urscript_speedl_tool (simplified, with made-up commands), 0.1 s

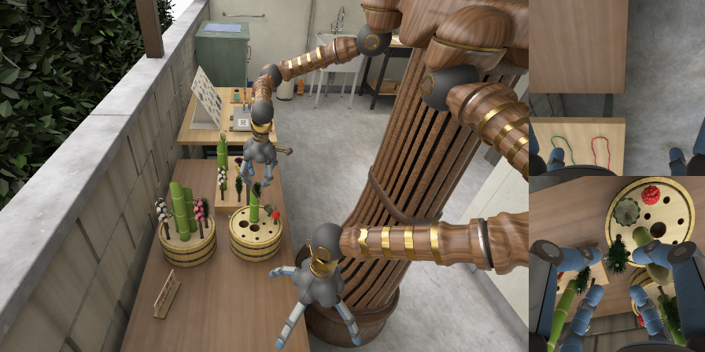R 8 716 905, -2 100 -1, -82 -2 -57, 63, tips 0 -41 179, 41 0 179, 0 41 179, -41 0 179. L 165 777 410, 0 100 1, 65 0 76, 195, tips 0 136 159, 138 0 162, 0 -138 162, -138 0 162. Base. Camera 1004, 3 62 79, 100 -5 0

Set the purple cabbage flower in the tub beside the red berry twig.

right: speedl(in_tool([-0.112, -0.039, -0.059, 0.00, 0.00, 0.16]), a=5)
right: rq_move(173)
right: set_thumb([0.000, 0.000, 0.000])
right: set_index([0.000, 0.000, 0.000])
right: set_middle([0.000, 0.000, 0.000])
right: set_ring([0.000, 0.000, 0.000])
left: speedl(in_tool([0.000, 0.000, 0.000, 0.00, 0.00, 0.00]), a=5)
left: rq_move(0)
left: set_thumb([0.000, 0.000, 0.000])
left: set_index([0.000, 0.000, 0.000])
left: set_middle([0.000, 0.000, 0.000])
left: set_ring([0.000, 0.000, 0.000])
set_base([0.000, 0.000, 0.00])
